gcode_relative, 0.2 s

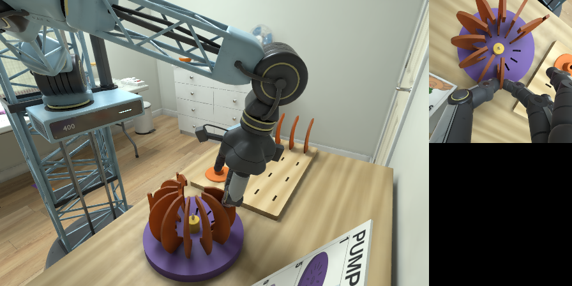R 767 49 131, -27 -8 -96, -59 80 9, 0, tips 0 -12 175, 30 94 176, 0 10 177, -30 97 176. Camera 1031 -283 475, -60 66 -46, 74 67 -1

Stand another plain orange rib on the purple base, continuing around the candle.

G91 G1 X0.1 Y0.0 Z-4.2 A0.0 B0.0 C0.0 S0.4
